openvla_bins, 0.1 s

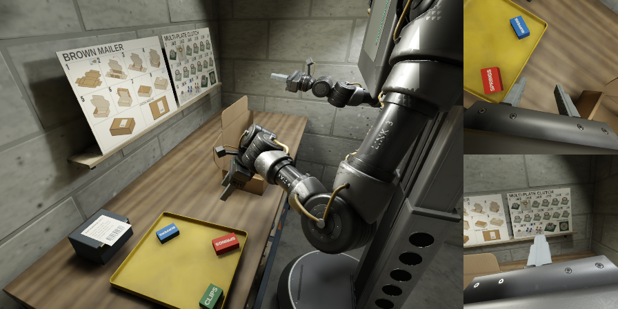R 184 -340 1042, -88 -32 35, 47 -57 67, 0. L -22 112 761, -47 73 49, 3 -54 84, 57. Base. Camera 604, -3 -85 -52

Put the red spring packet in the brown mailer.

128 128 128 128 128 128 0 132 144 115 127 116 115 141 128 128 128
